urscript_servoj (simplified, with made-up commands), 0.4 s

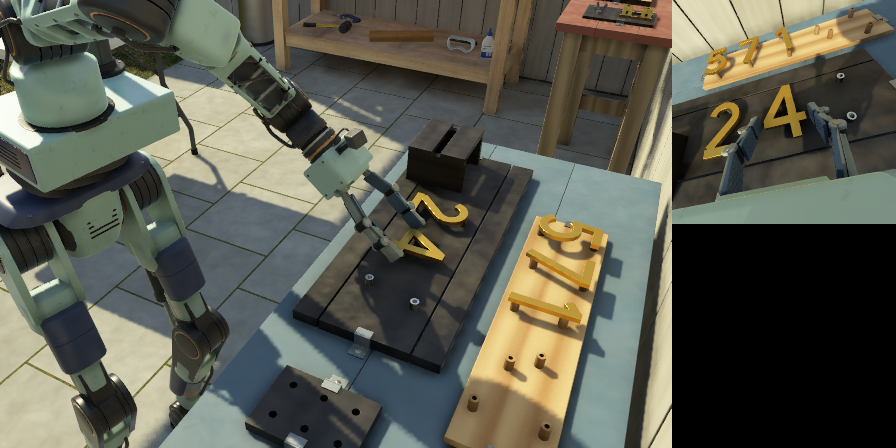R joints 13 67 53 127 32 -67 128, 538 247 39, 75 15 -64, 19 -98 0, 80. Torso joints 426. Base. Camera 940 -419 633, -51 62 -60, 78 63 0
servoj([0.2262, 1.1755, 0.9165, 2.2078, 0.5642, -1.1735, 2.2335])
rq_move(106)
set_torso([0.426])
set_base([0.000, 0.000, 0.0000])

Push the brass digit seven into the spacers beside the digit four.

servoj([0.2451, 1.1569, 0.9479, 2.2194, 0.5916, -1.1705, 2.2104])
set_torso([0.427])
